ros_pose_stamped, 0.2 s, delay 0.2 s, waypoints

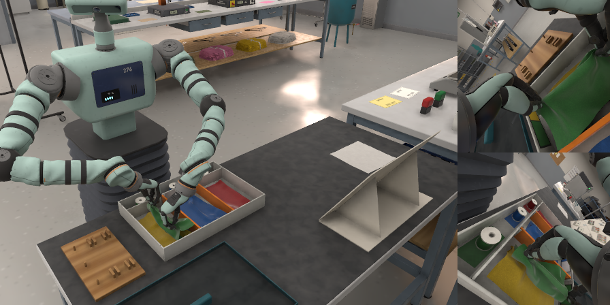R 358 -74 76, 0 5 -100, 2 100 5, 0, tips 12 42 104, 19 38 104, 4 45 107. L 497 -82 76, 0 5 -100, 2 100 5, 0, tips 13 -34 104, 17 -44 104, 3 -40 105. Base. Camera 1309 -543 856, -66 56 -50, 65 76 0
right_pose: {position: {x: 0.3583, y: -0.0741, z: 0.0758}, orientation: {x: 0.012, y: 1.000, z: 0.024, w: 0.001}}
right_gripper: {position: 0.0000}
right_thumb: {thumb_x: 0.0123, thumb_y: 0.0415, thumb_z: 0.1040}
right_index: {index_x: 0.0195, index_y: 0.0384, index_z: 0.1042}
right_middle: {middle_x: 0.0045, middle_y: 0.0447, middle_z: 0.1072}
left_pose: {position: {x: 0.4968, y: -0.0822, z: 0.0756}, orientation: {x: -0.010, y: -1.000, z: -0.025, w: 0.000}}
left_gripper: {position: 0.0000}
left_thumb: {thumb_x: 0.0131, thumb_y: -0.0345, thumb_z: 0.1035}
left_index: {index_x: 0.0168, index_y: -0.0439, index_z: 0.1040}
left_middle: {middle_x: 0.0031, middle_y: -0.0401, middle_z: 0.1048}
base: {forward: 0.0000, left: 0.0000, turn_left: 0.000}

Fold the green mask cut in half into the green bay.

right_pose: {position: {x: 0.3575, y: -0.0813, z: 0.0698}, orientation: {x: 0.012, y: 1.000, z: 0.024, w: 0.001}}
right_thumb: {thumb_x: 0.0147, thumb_y: 0.0598, thumb_z: 0.0964}
right_index: {index_x: 0.0159, index_y: 0.0288, index_z: 0.0992}
right_middle: {middle_x: 0.0043, middle_y: 0.0341, middle_z: 0.1017}
left_pose: {position: {x: 0.4959, y: -0.0893, z: 0.0696}, orientation: {x: -0.009, y: -1.000, z: -0.026, w: 0.001}}
left_thumb: {thumb_x: 0.0145, thumb_y: -0.0497, thumb_z: 0.0971}
left_index: {index_x: 0.0167, index_y: -0.0371, index_z: 0.1008}
left_middle: {middle_x: 0.0034, middle_y: -0.0361, middle_z: 0.1022}
base: {forward: 0.0000, left: -0.0007, turn_left: 0.000}
